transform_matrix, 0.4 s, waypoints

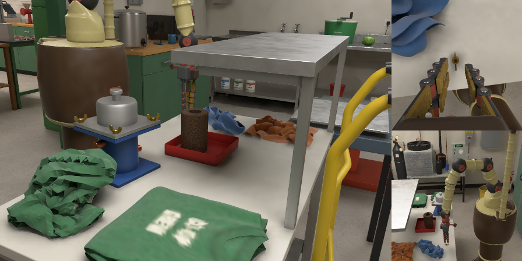R 434 204 71, 0 0 -100, 4 -100 0, 28. Camera 1329 -1020 483, -54 78 -33, 82 57 3
matrix: 0.999 0.044 -0.002 0.434 0.044 -0.999 -0.002 0.204 -0.002 0.002 -1.000 0.071; gripper: 0.028

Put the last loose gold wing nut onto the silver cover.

matrix: 0.999 0.044 -0.001 0.438 0.044 -0.999 -0.002 0.207 -0.002 0.002 -1.000 0.024
